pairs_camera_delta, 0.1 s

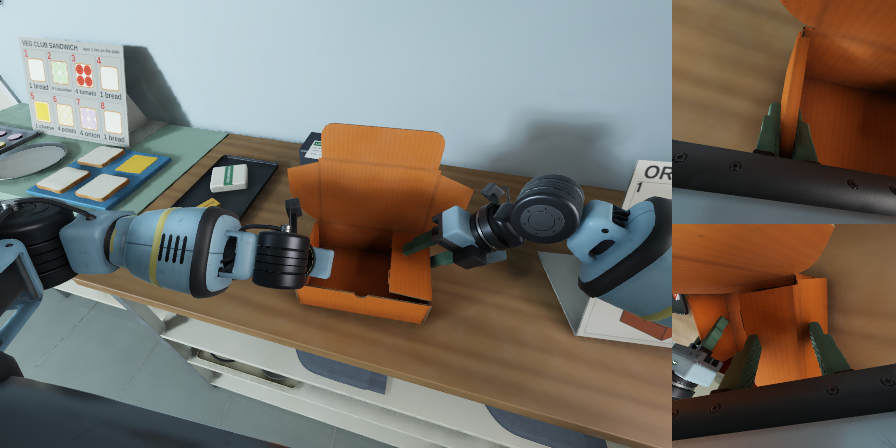R 159 57 516, -51 37 78, 84 40 36, 54. L -52 71 582, 10 11 99, 98 16 -12, 9. Base. Camera 492, 0 -70 -71

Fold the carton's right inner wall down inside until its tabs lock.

R: position x=-4 y=+7 z=+12 rotation rx=+2.5 ry=+6.7 rz=-4.6 grip=-8 | L: position x=+1 y=+6 z=+8 rotation rx=+2.9 ry=-0.9 rz=+2.1 grip=-9 | base forward=+0 left=+0 turn_left=+0.0
